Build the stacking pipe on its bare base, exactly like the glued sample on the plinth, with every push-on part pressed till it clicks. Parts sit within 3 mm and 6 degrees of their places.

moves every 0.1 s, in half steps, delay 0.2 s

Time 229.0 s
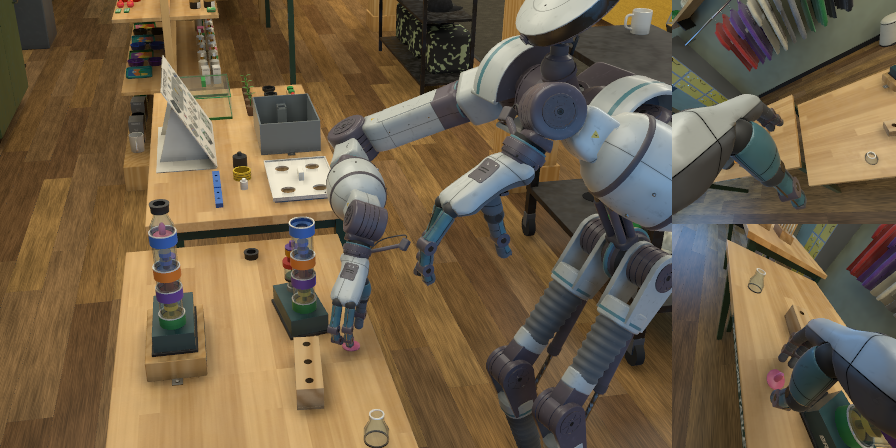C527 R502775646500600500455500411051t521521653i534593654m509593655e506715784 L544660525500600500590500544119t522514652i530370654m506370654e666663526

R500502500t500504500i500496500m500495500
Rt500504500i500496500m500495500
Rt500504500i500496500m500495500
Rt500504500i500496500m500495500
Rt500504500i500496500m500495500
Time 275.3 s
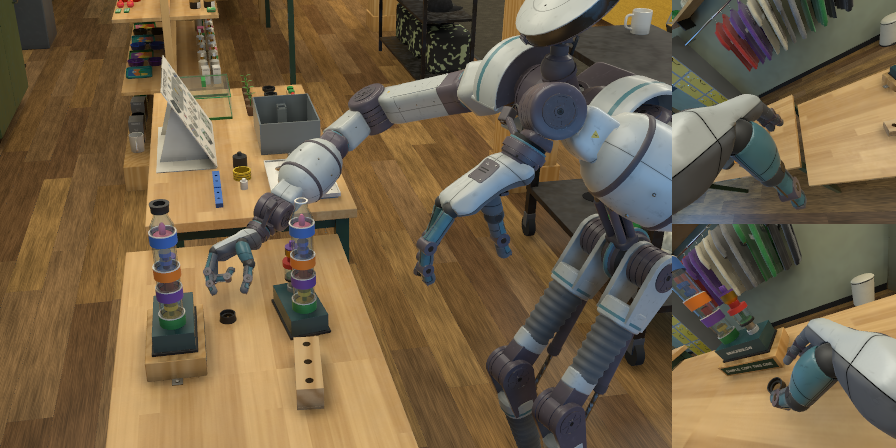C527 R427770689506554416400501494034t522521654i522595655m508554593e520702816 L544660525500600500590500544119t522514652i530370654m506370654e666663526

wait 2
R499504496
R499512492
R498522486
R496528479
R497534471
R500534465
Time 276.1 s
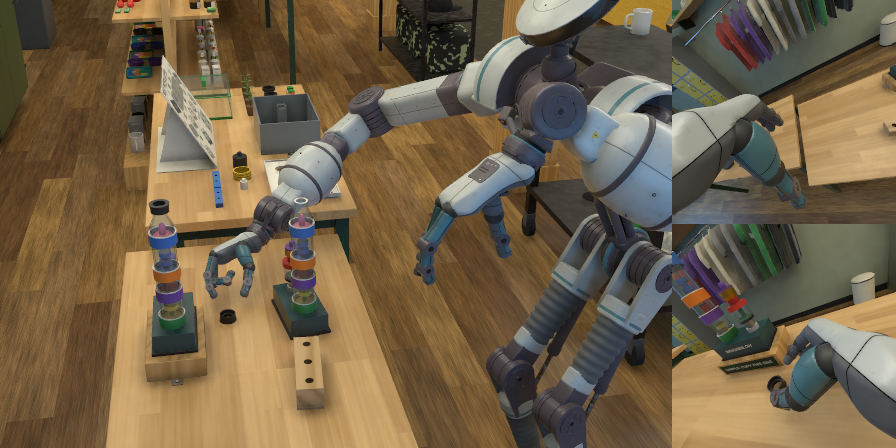C527 R427772687506554416400501493034t522521654i522595655m508554593e520704814 L544660525500600500590500544119t522514652i530370654m506370654e666663526

R502530468
R501522472
R501516480
R500510488
hold
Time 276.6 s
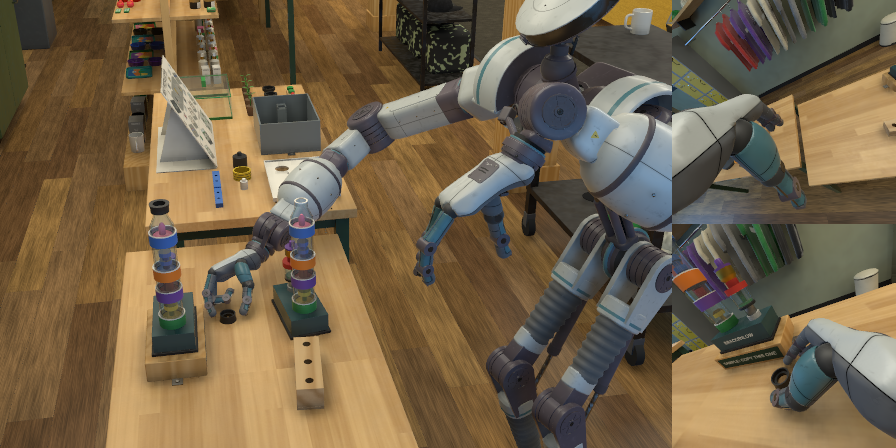C527 R427780679506554416400501493034t522521654i522595655m508554593e519714807 L543660524500600500590500544119t522514652i530370654m506370654e666663526

hold
hold
Rt499503500i499499500
Rt499507500i500495500
hold
Rt499505500i500495500
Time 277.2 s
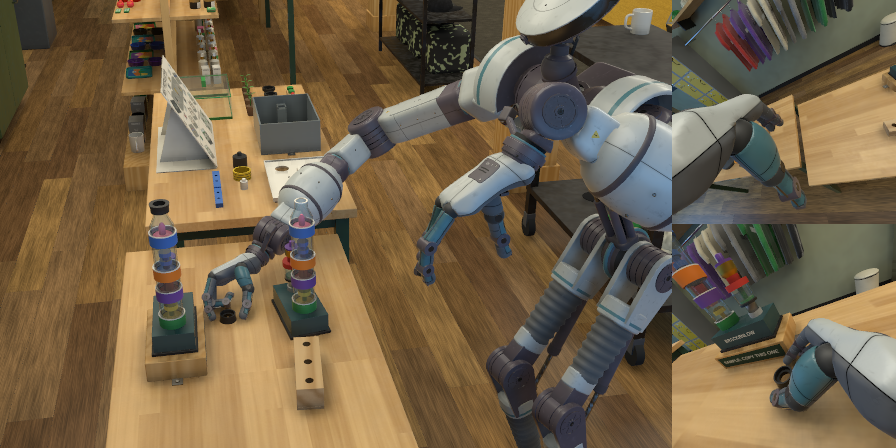C527 R427781677506554416400500493033t522521654i522595655m508554593e520716806 L544660525500600500590500544119t522514652i530370654m506370654e666663526

Rt499505500i500495500
Rt499505500i500495500
Rt499505500i501495500
Rt499505499i501495500
Rt498506499i500495500
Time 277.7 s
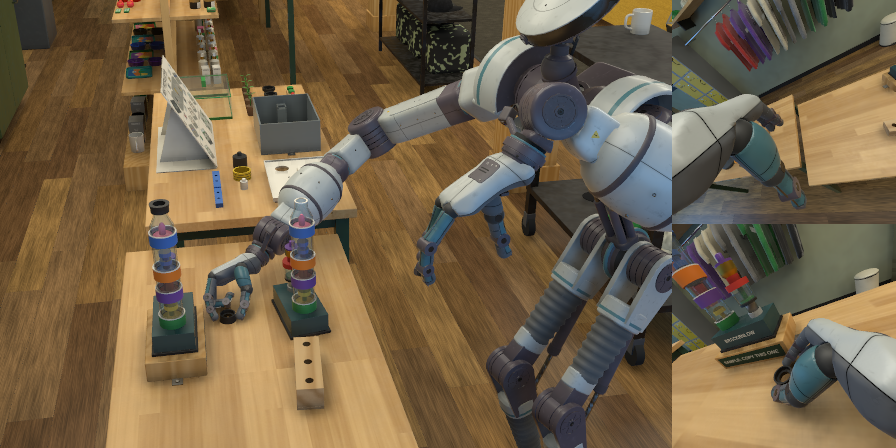C527 R427781677506554416400500494022t523529654i522588655m508554593e520716806 L544660525500600500590500544119t522514652i530370654m506370654e666663526

Rt499502499i500498499
Rt499505499i500495499m500500498
Rt500507498i501493498m500499496
R500502500
Rt499507499m500500496
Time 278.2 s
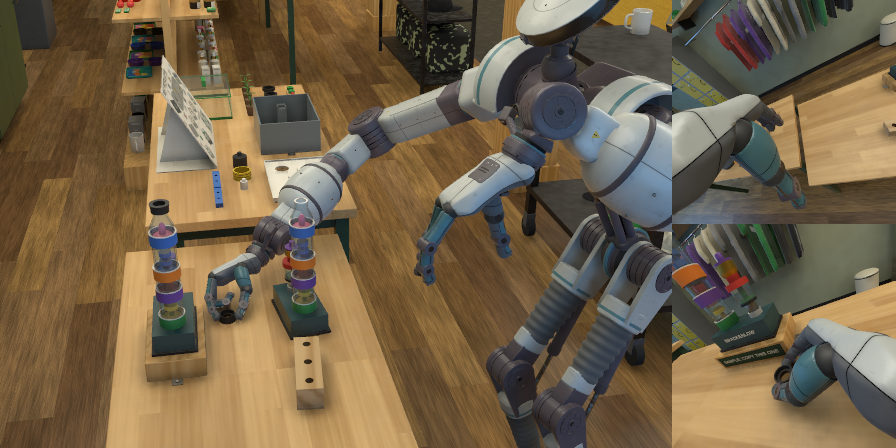C527 R427781677506554416400500494018t523531653i523585655m508554593e520716806 L544660525500600500590500544119t522514652i530370654m506370654e666663526

Rt499507499m500500496
Rm500500496
Rm500500496
R500500500
R500494500m500500496
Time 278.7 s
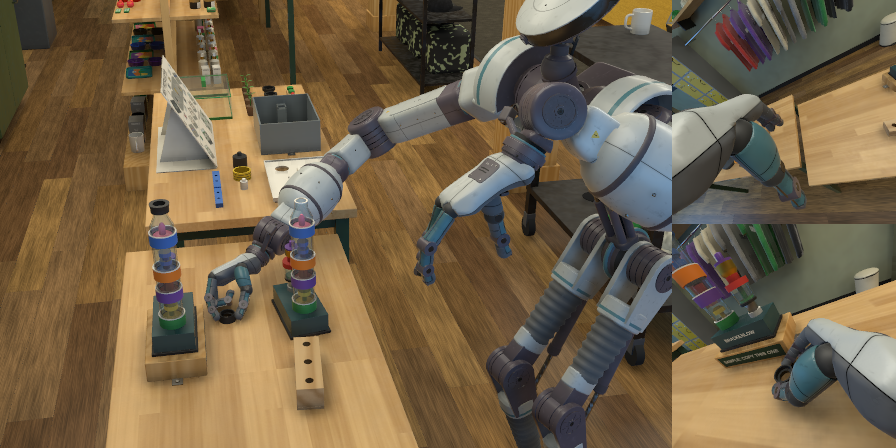C527 R427781677506554416400501494017t523532653i523585654m509554586e520716806 L544660525500600500590500544119t522514652i530370654m506370654e666663526

R500484500t499506499i500495499m500500496
R500464502502500502500t500503499i500497499m500501498e498482512
R501450506503498505500i500497500m500501501e497472518
R504444515510494512500m500501503e500466524
R508450522517492517500m500500503e505466531
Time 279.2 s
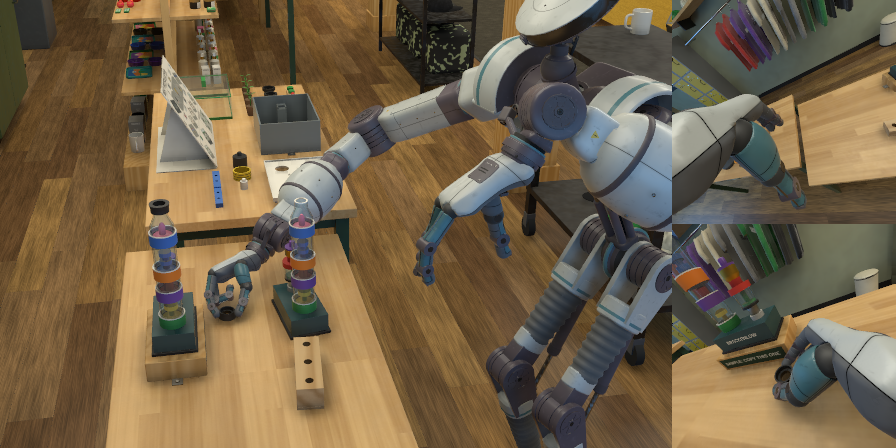C527 R427778677505555417400500494017t522532653i523585654m509554580e520714807 L543661525500600500590500544119t522514652i530370654m506370654e666663526

R509462528521490522500e507466532
R511476530522488524500e507470528
R509484532524488526500e510472526
R511490532524488526500
R513494531524488525500
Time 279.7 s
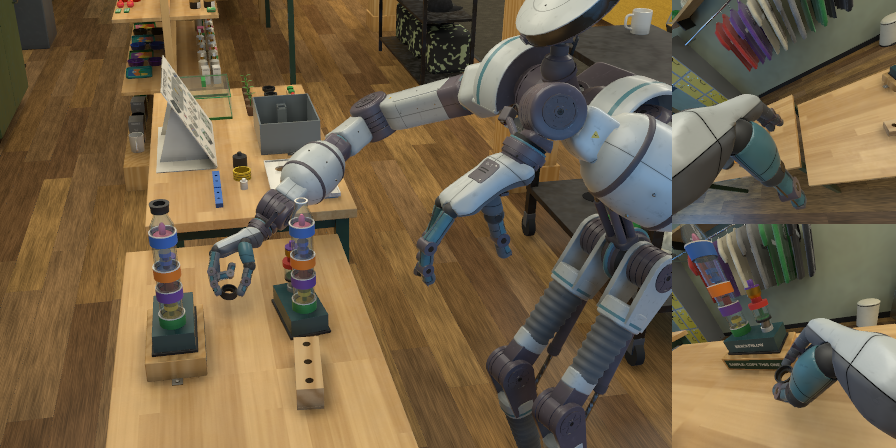C527 R429767684501567426402485485018t522532653i522586655m509555584e521706815 L544660525500600500590500544119t522514652i530370654m506370654e666663526

R513498531524488525500
R513500531524488526500
R513500533524488526500
R515500531522488524500
R515500529522488524500t501503500m500500502
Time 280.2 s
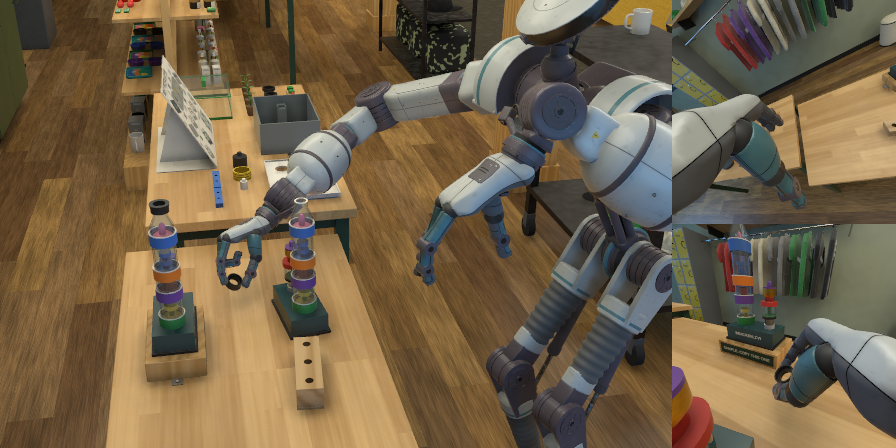C527 R432766693490581443411467470018t522532653i522586655m509555584e525701821 L544661524500600500590500544119t522514652i530370654m506370654e666663526

R518502527524488525500
R520504528524488525500
R521502530524488526500
R521502528524490526500
R524504526524490525500
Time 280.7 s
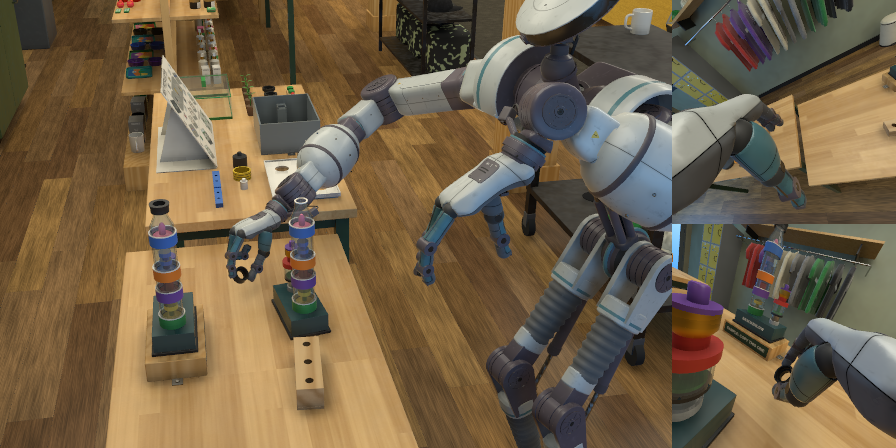C527 R435766702475588460424456452018t522532653i522586655m509554585e530698827 L543660525500600500590500544119t522514652i530370654m506370654e666663526

R524504526524488525500
R526504525524488526500
R528504525524488526500
R528504525524488525500e515480519
R530504524524488525500e513480517
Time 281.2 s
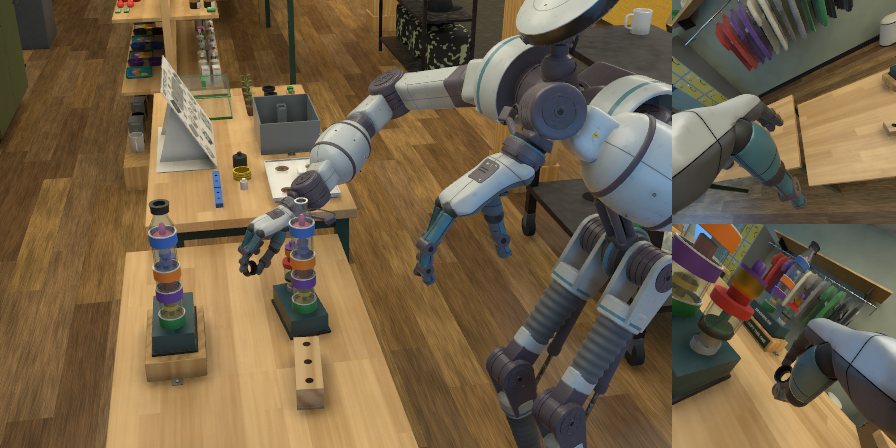C527 R440767709459587474440452436018t522532653i522586655m509554586e535696832 L544660525500600500590500544119t522514652i530370654m506370654e666663526

R531506522524490525500e514484515
R531506520524490525500e514484515
R531504518524488526500
R533506520524488526500
R535506518524488525500
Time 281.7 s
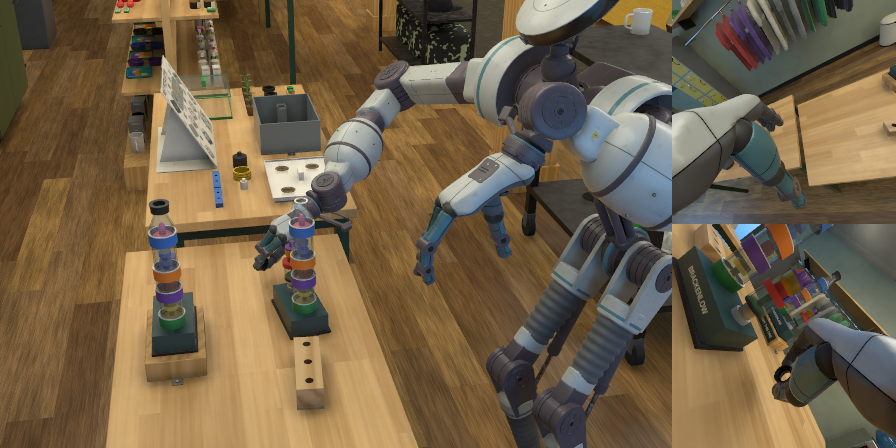C527 R448768716439578489460457419018t522532653i522586655m509554586e540691837 L543660525500600500590500544119t522514652i530370654m506370654e666663526

R534506516524490525500
R534506516524490526500
R536508516524488526500
R536508514524488525500
R534510516524490525500
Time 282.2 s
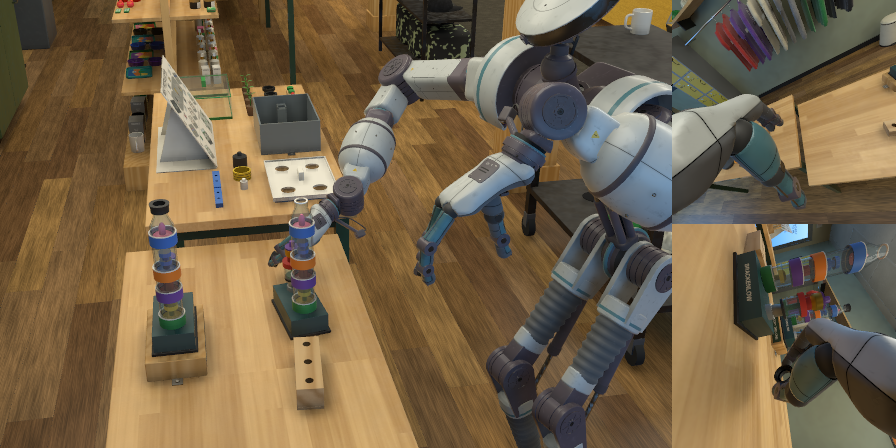C527 R456769721422562497479469407018t523532653i522586655m509554586e543688840 L544660525500600500590500544119t522514652i530370654m506370654e666663526

R536512516524490525500
R534514516524488526500
R534520516524488526500
R532528514522490524500
R523536510515494517500
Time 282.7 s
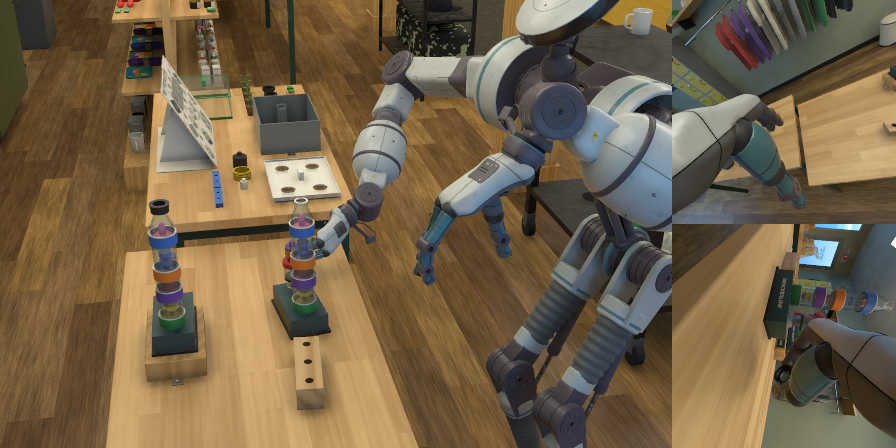C527 R465770725409542500494488401018t523532653i522586655m509554586e545686842 L544660525500600500590500544119t522514652i530370654m506370654e666663526

R513542506508496510500
R506530503
R502514500502500500500
R498508500
R500508500
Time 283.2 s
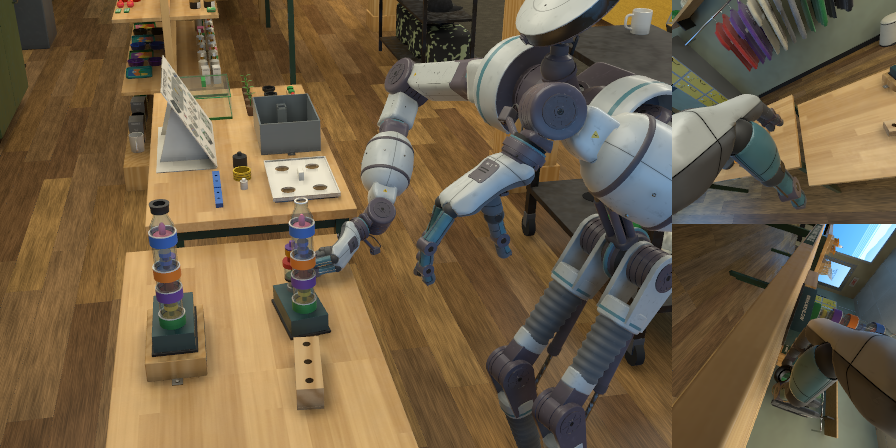C527 R470778728404530498501499400018t523532653i522586655m509554586e547691842 L543660525500600500590500544119t522514652i530370654m506370654e666663526

R500506500
hold
hold
hold
R500502500
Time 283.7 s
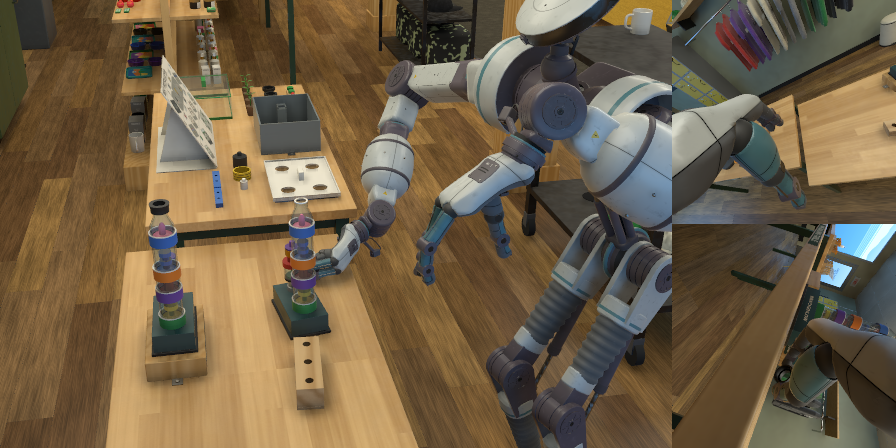C527 R470780728405530499501500400018t523532653i522586655m509554586e548693841 L543660525500600500590500544119t522514652i530370654m506370654e666663526

R500506500
R500506500
R500506500
R500504500
hold
hold
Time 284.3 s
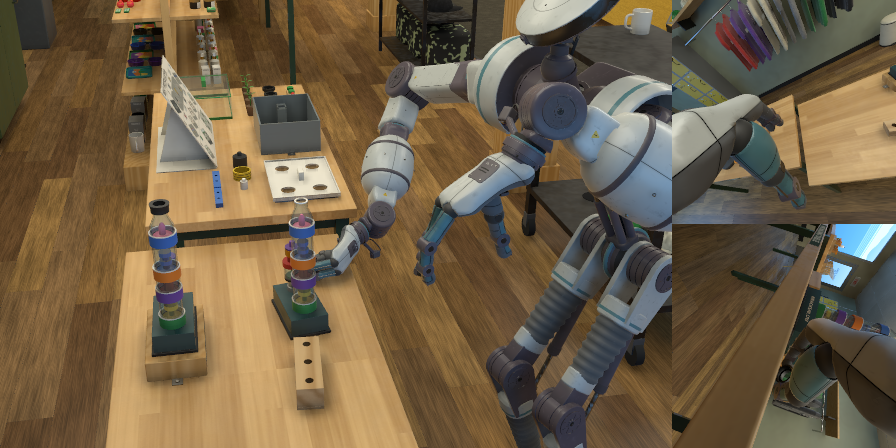C527 R470781728405530499501500400018t522532653i522586655m509554586e548693841 L544660525500600500590500544119t522514652i530370654m506370654e666663526

Rt500502500i500498500
Rt500499500i500500501
Ri500501500
hold
Rt500499500i500501499
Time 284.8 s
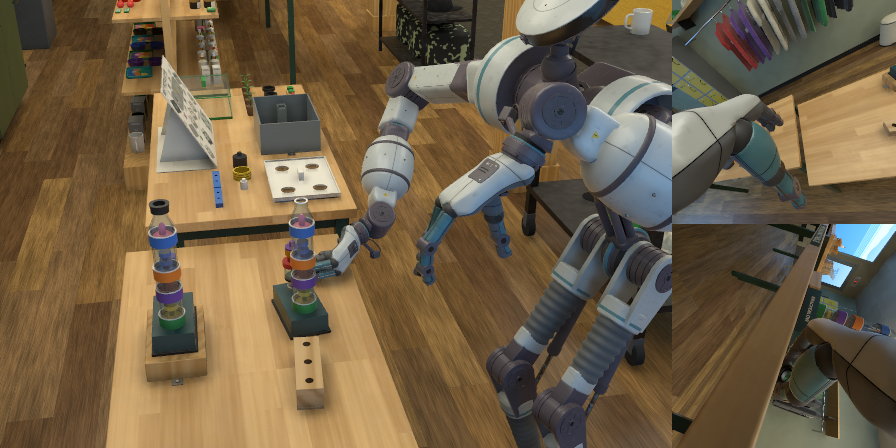C527 R470781728405530499501500400018t522532653i522586655m509554586e548694841 L544660525500600500590500544119t522514652i530370654m506370654e666663526

Rt500498500i500502500
Rt500495500i499505500
Rt500491500i499507500m500500503
Rt499489500i499509500m500499504
Rt499490500i499508500m500500506
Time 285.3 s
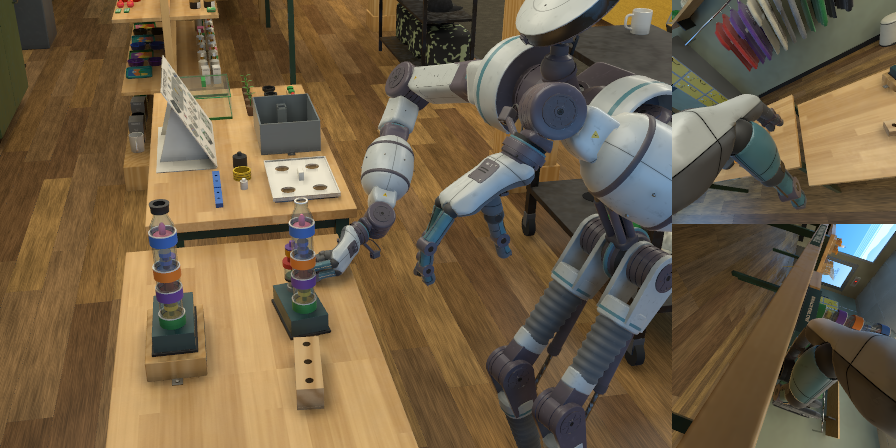C527 R470781728405530499501500400024t522528653i522590655m509555586e548694841 L544660525500600500590500544119t522514652i530370654m506370654e666663526

Ri500505500
hold
Rm500500501
Rm500500501
hold
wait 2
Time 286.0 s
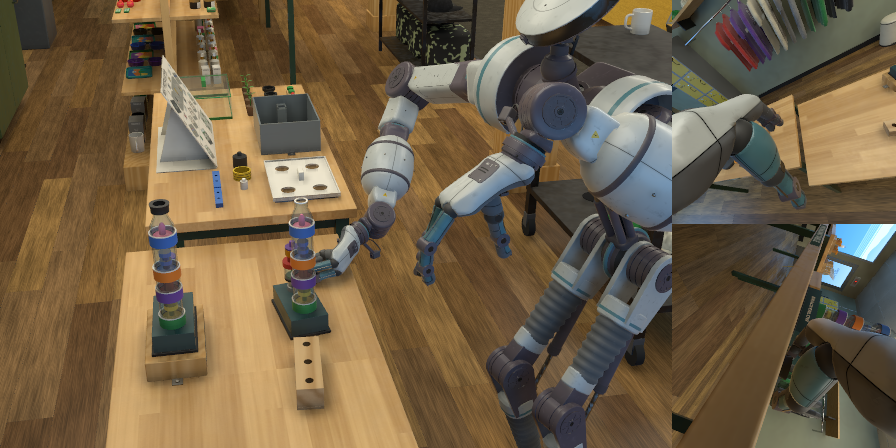C527 R470781728405530499501500400040t521516653i521599655m509554593e548694841 L543660525500600500590500544119t522514652i530370654m506370654e666663526

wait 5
R501496496e492496497
R501490492
R499478494
R501468496
R498458498
R498456500
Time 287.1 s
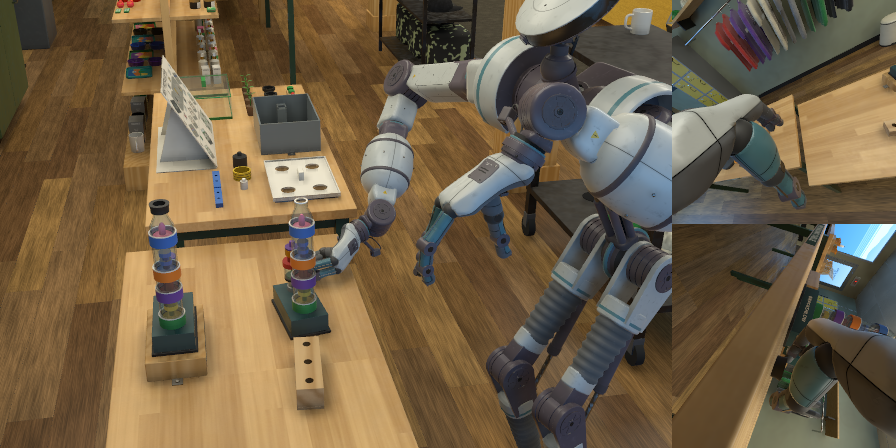C527 R470778727405530499501500400040t521516653i521599655m509554593e547692841 L543661525500600500590500544119t522514652i530370654m506370654e666663526

R498462500
R500474502
R500488500
R500496500
hold
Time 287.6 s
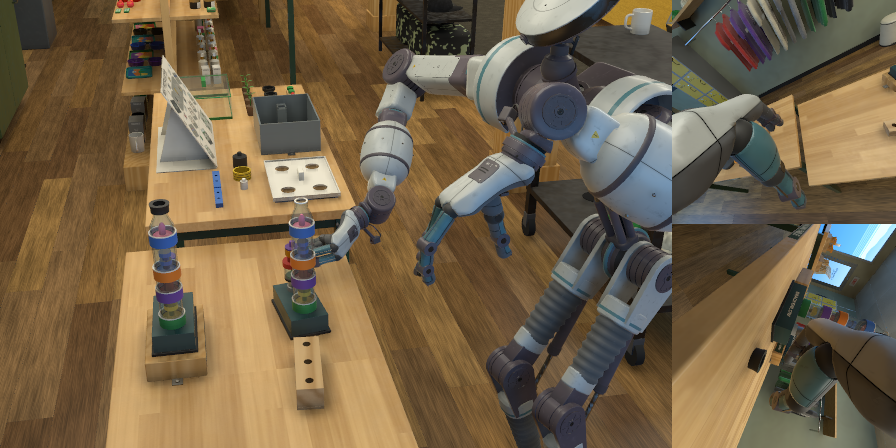C527 R470769726405530499501500400040t521516653i521599655m509554593e546685843 L543660525500600500590500544119t522514652i530370654m506370654e666663526

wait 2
Rt500497501i501505501m500500505
Rt500488501i504515501m499506527
Rt500478500i508524500m498527550
Rt500475498i509521499m497566553
Rt500481497i508515497
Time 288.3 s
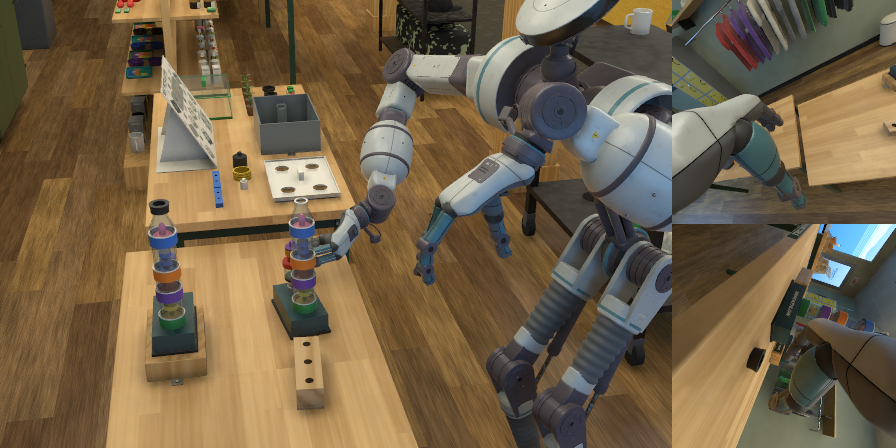C527 R470769726405530499501500400053t521509654i524609656m509556610e546684843 L543660525500600500590500544119t522514652i530370654m506370654e666663526

Ri505507498m504547511
Rm503522500
hold
hold
hold
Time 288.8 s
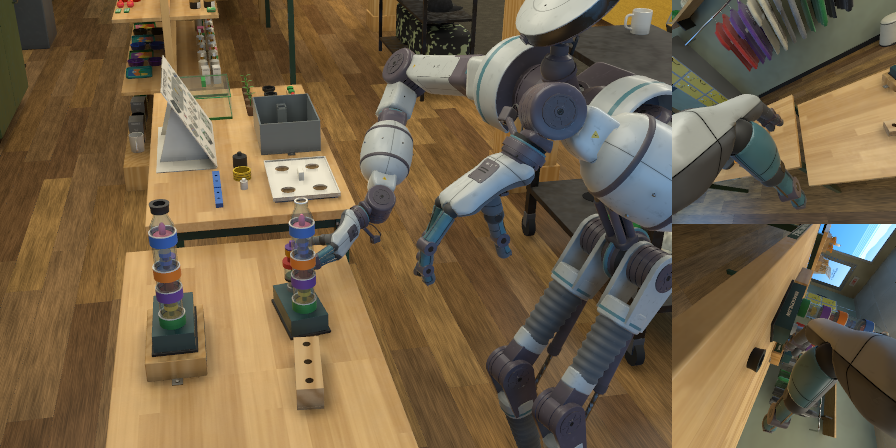C527 R470769726405530499501500400119t521487652i533625655m508628655e546684843 L543660525500600500590500544119t522514652i530370654m506370654e666663526

R500492500t500505501i500502499m501499500
R500484500498502498500t500510501i500499499m501495500
R500476500495506493500t500512501i500496499m500492500
R500474498492510486500t500512501i501495499m500490500
R500478498491514484500t500511500i501495498m500489500
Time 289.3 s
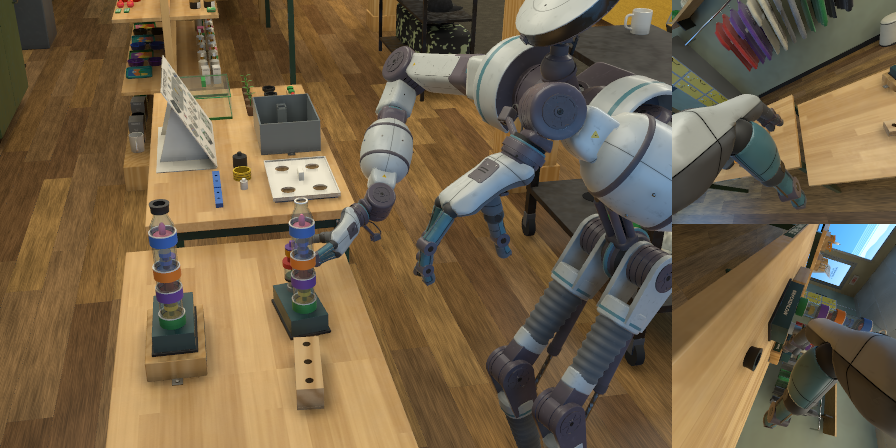C527 R470766726405531500500499400111t521494653i533621656m509627654e546683843 L543660525500600500590500544119t522514652i530370654m506370654e666663526

R500484498489516482500t500511500i500494499m500489500
R498488498489516482500t500511500i500492500m500489500
R498490498489516482500t500507500i500490500m500489500
R500492498487516481500t500505500i500489500m500489500
R500492498487516480500t500504500i500490500m500495500
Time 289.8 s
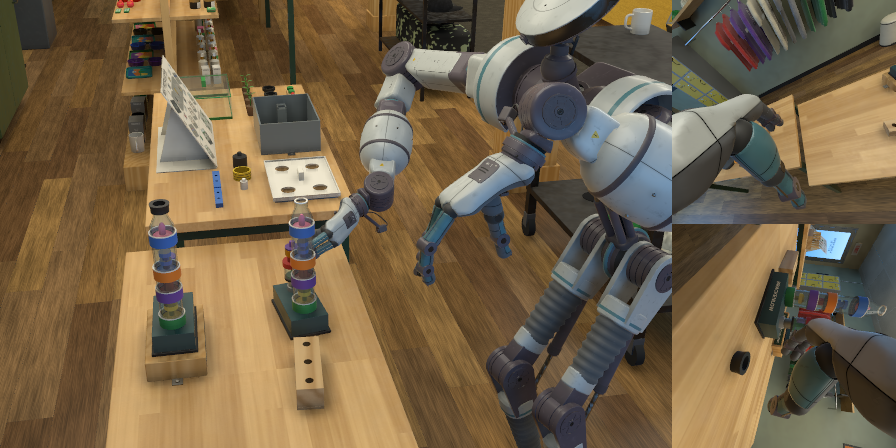C527 R471762726411546508486491401080t521510653i534611655m509610654e545680843 L544660525500600500590500544119t522514652i530370654m506370654e666663526

R498492498487518480500i500496500m500495500
R498494498487518480500t500499500i500501500m500500501
R498496498488518478500t500503500i500499500m500497500
R498494498486518477500t500501500m500499500
R498494498486518477500t500501500i500499500
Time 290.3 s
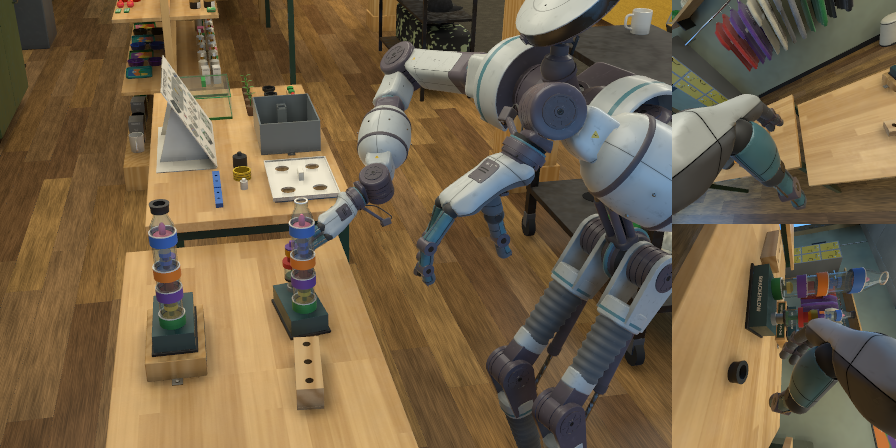C527 R471761726424563515468484407068t521514653i534602655m509602655e544680843 L544660525500600500590500544119t522514652i530370654m506370654e666663526

R498496500486520477500t500504500i500498500m500497500
R498496500486520477500t500501500i500499500m500499500
R496496497484520475500t500504500i500497500m500498500
R498498500484522475500t500499500i500499500m500501500
R498500500484522475500m500501500
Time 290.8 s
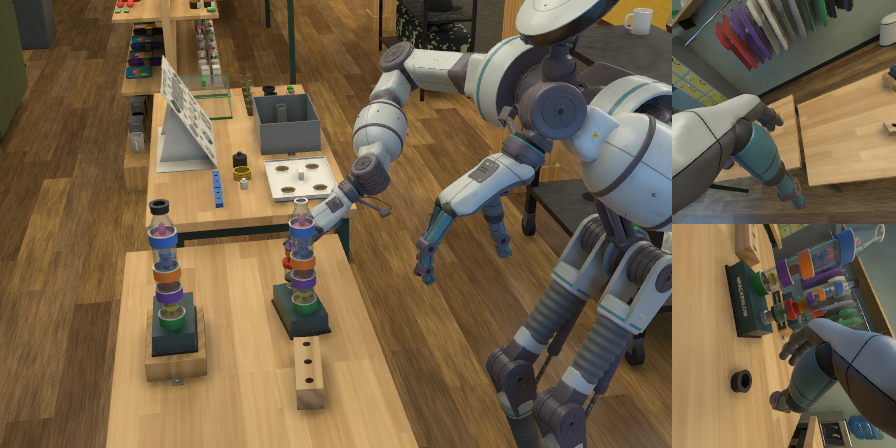C527 R471761726442580518448481417062t521518653i534600655m509599655e543680842 L544660525500600500590500544119t522514652i530370654m506370654e666663526

R496500499486520475500m500501500
R496500499486518477500
R498500502487516480500m500499500
R498502502489516482500
R498504502491516484500
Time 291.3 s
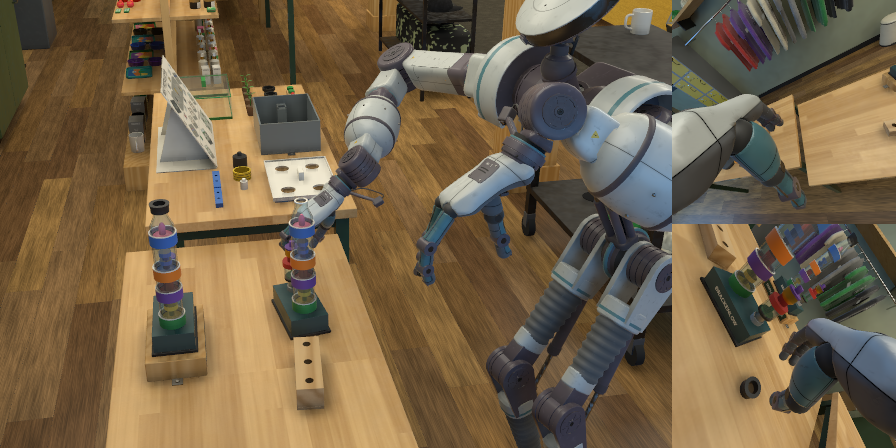C527 R472761726465593515430484431062t521517653i534599655m509600654e541680841 L543660525500600500590500544119t522514652i530370654m506370654e666663526

R498508500489514484500
R498510502489516482500
R498512502487516480500
R496516501487518480500
R496522501487518480500
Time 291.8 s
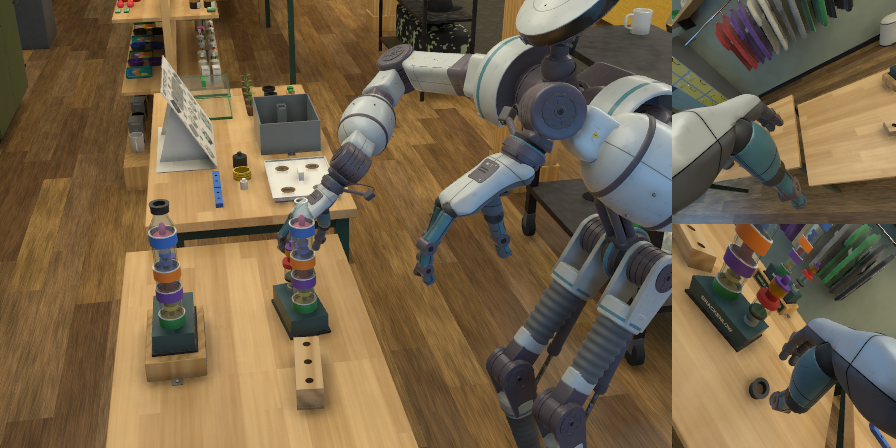C527 R472763726481598510419490442062t521517653i534599655m509599655e541681840 L543660525500600500590500544119t522514652i530370654m506370654e666663526

R498532502489514482500
R500538500492510486500
R500532500495506493500e497512495
R500520500e496502497
R500508502500502500500
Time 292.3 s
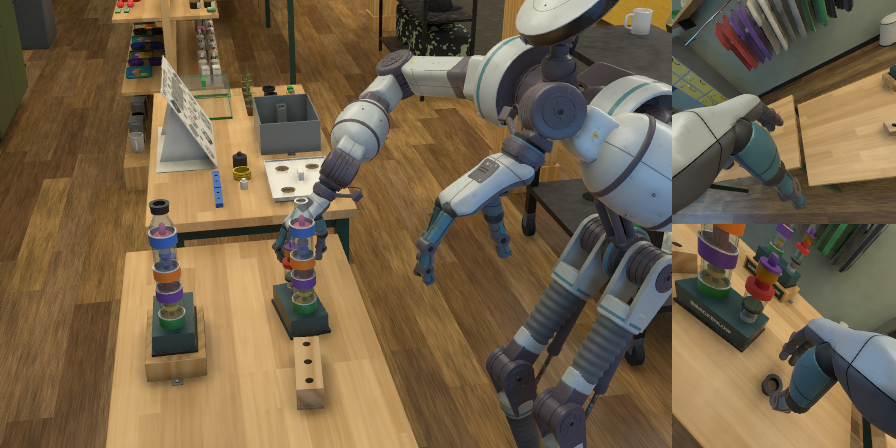C527 R472771726499600500411500455062t521517653i534599655m509599655e540684839 L543660525500600500590500544119t522514652i530370654m506370654e666663526

hold
hold
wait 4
R504504501t500504500i500496500m500496500
R508508503t500505500i500495500m500495500
R510512504t500505500i500495500m500495500
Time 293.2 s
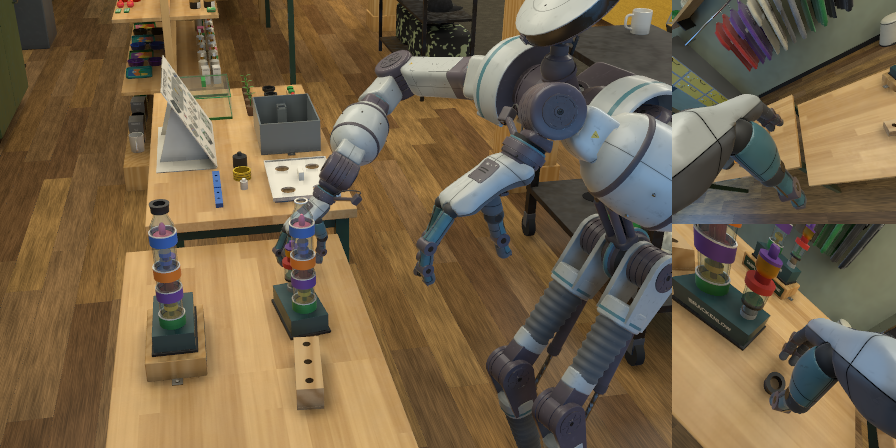C527 R472773726500600500410500456062t521517653i534599655m509599655e540685839 L543660525500600500590500544119t522514652i530370654m506370654e666663526

R508516503t500504500i500495500m500495500
R504520503t500504500i500495500m500495500
R502520500i500495500m500495500
R500514500t500504500i500495500m500495500
R500508500t500504500i500494500m500495500
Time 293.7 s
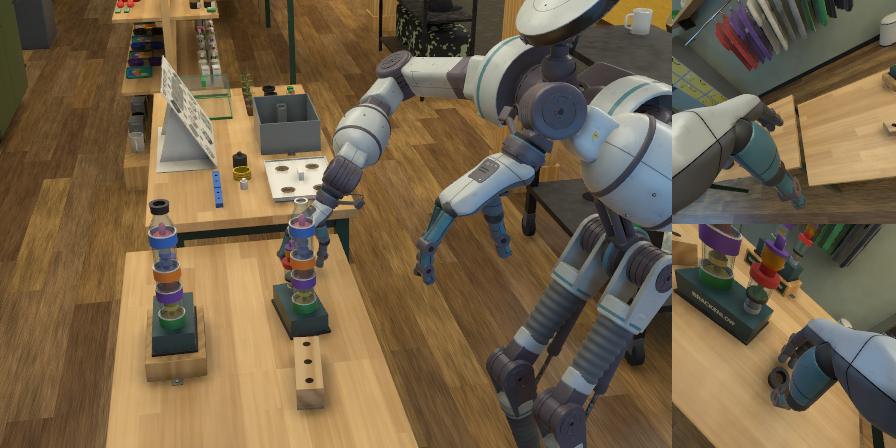C527 R474777727500600500410500456048t521523653i534591655m509591654e540685839 L544660525500600500590500544119t522514652i530370654m506370654e666663526

R500504500t500504500i500494500m500495500
Rt500504500i500494500m500495500
Rt500499500i500499500m500495500
Rt500501500i500499500m500499500
Rt501511498i499495498m500497498
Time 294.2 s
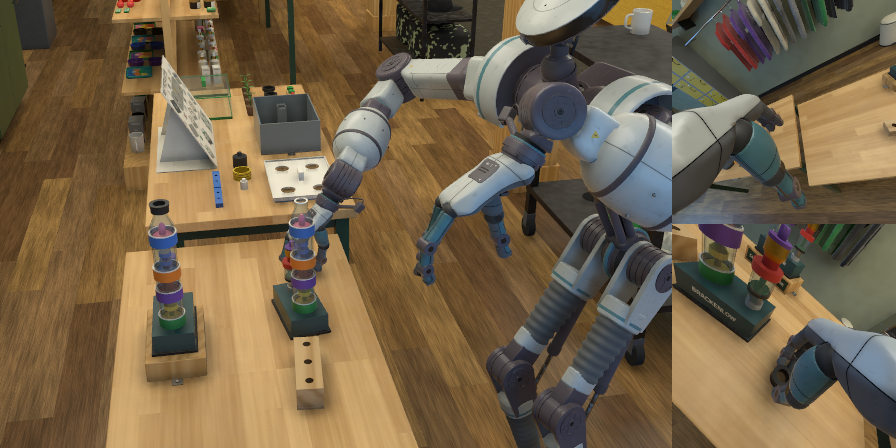C527 R474779727500600500410500456036t521527653i534584655m509584655e540687839 L544660525500600500590500544119t522514652i530370654m506370654e666663526

Rt502522495i499490497m500493497
Rt501520496
Ri499490498m500492498
Rt502519496m499491497
R500492500
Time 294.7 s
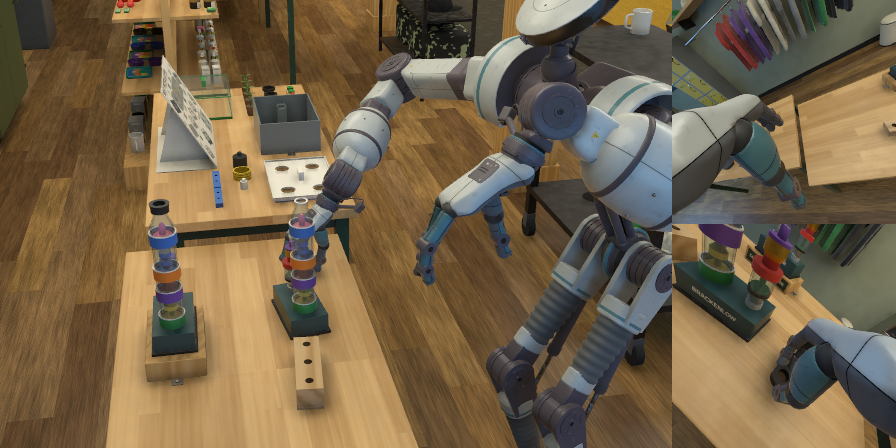C527 R474779727500600500410500456033t521529653i534582654m509583654e540687839 L543660525500600500590500544119t522514652i530370654m506370654e666663526

R500482500i498489497
R498464498t503520495m500491497
R498448498
R497428495t503521495m500491497
R496412489i498488497m500490497
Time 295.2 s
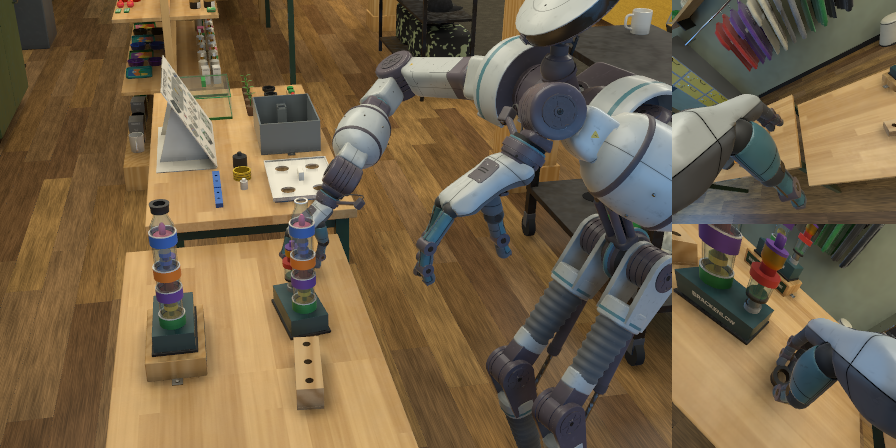C527 R474775726500600500410500456032t521530653i534582655m508582654e540685839 L543660525500600500590500544119t522514652i530370654m506370654e666663526

R493402483t503522495
R492396476m500490496
R487396467500498498500t504524494i498487496m499489496
R485398459t504525493i498486496
R482402452
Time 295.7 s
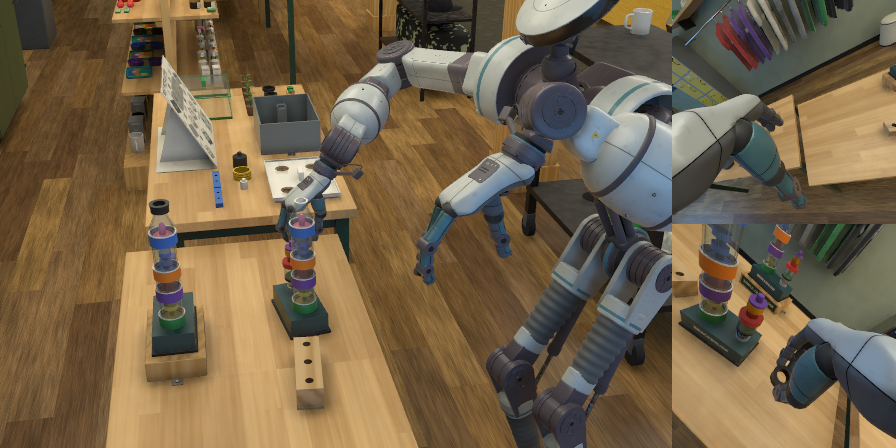C527 R473752723499600500410500456032t521530653i534582655m509582654e539677840 L544660525500600500590500544119t522514652i530370654m506370654e666663526

R481406446500498500500
R478410439e443550443
R479412435e433548429
R481412432e429542421
R483414432500498500500
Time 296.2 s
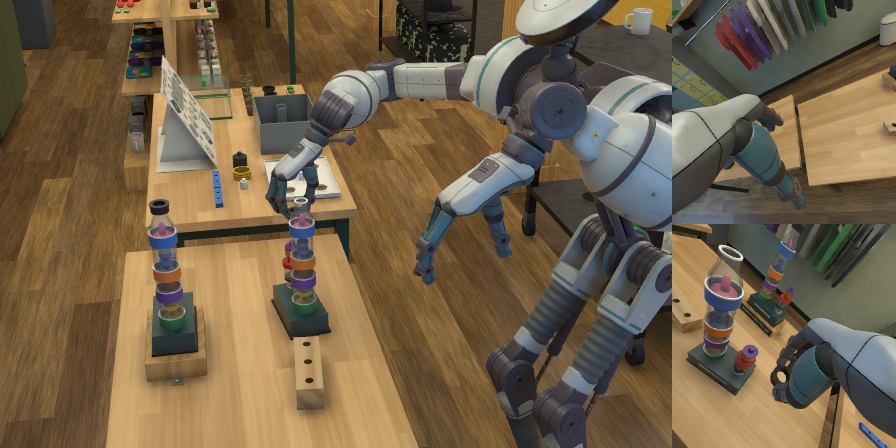C527 R468726710500600500411500454032t521530653i534582655m508582654e529687830 L544660525500600500590500544119t522514652i530370654m506370654e666663526

R485412432
R493412434
R500412433
R506414432502498500500
R513416435
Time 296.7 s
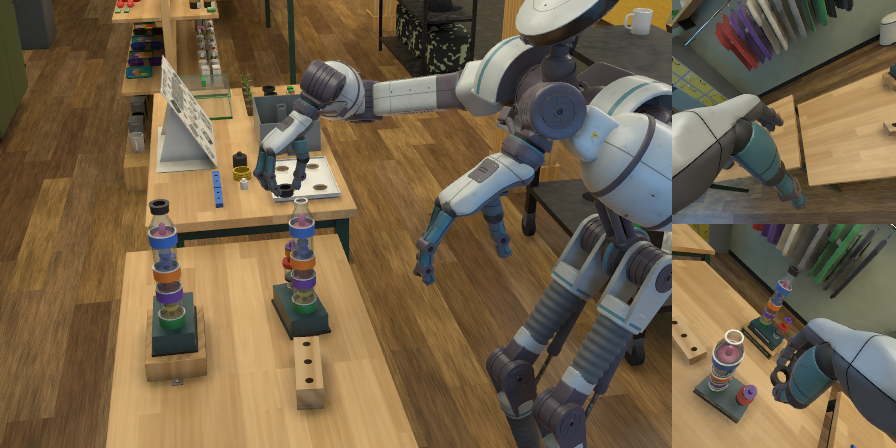C527 R464702692500600499411500454032t521530653i534582655m508582654e510694807 L543660525500600500590500544119t522514652i530370654m506370654e666663526

R523420439e449468420
R529432448500498502500e461448446
R532448457e472434473
R532470465e482442485
R527492472e489470484
